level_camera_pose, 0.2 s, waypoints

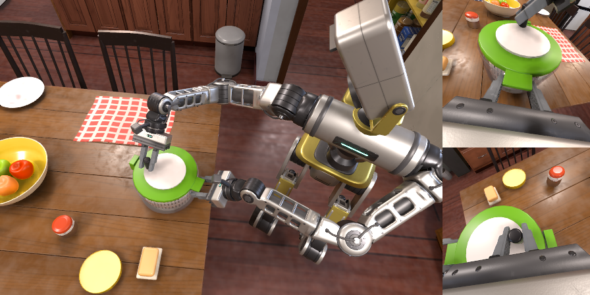R -207 788 466, -23 73 -64, -94 0 33, 24. L -38 841 420, -79 53 31, 37 0 93, 50. Camera 953, 4 82 57, 100 -5 0
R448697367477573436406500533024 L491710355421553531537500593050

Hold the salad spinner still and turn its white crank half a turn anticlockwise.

R449697359483573434403499525021 L490710355421553531537500593040
